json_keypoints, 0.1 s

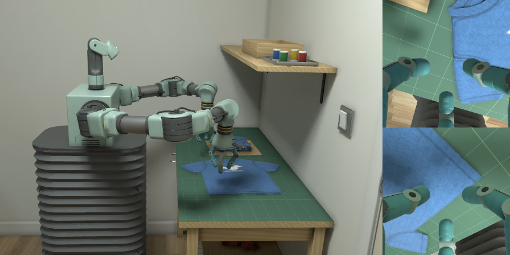R 536 -182 110, 0 13 -99, -97 -24 -3, 41, tips 0 -29 147, 24 14 146, -25 14 146. L 511 172 110, 0 0 -100, 78 -63 0, 41, tips 0 29 147, 25 -14 147, -25 -14 147. Base. Camera 301 -1573 672, 7 96 -28, 100 -7 3
{"right": {"points": [536.1, -196.9, 228.6, 565.4, -174.2, 110.5, 506.3, -189.0, 108.7], "thumb": [0.0, -28.7, 146.9], "index": [24.4, 14.2, 146.4], "middle": [-24.7, 14.2, 146.4]}, "left": {"points": [510.6, 171.4, 229.8, 534.4, 152.6, 109.8, 486.9, 190.8, 109.8], "thumb": [0.0, 28.9, 146.6], "index": [24.6, -14.2, 146.5], "middle": [-24.6, -14.2, 146.5]}, "base": [0.0, 0.0, 0.000]}

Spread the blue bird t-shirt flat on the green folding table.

{"right": {"points": [542.3, -203.3, 207.9, 570.0, -183.5, 88.8, 513.3, -207.2, 87.5], "thumb": [0.0, -29.0, 147.0], "index": [24.7, 14.4, 146.5], "middle": [-24.4, 14.4, 146.5]}, "left": {"points": [522.2, 165.8, 207.5, 547.5, 149.0, 87.4, 496.7, 183.1, 87.5], "thumb": [0.0, 29.1, 146.6], "index": [24.8, -14.5, 146.6], "middle": [-24.8, -14.4, 146.6]}, "base": [0.0, 0.1, 0.000]}
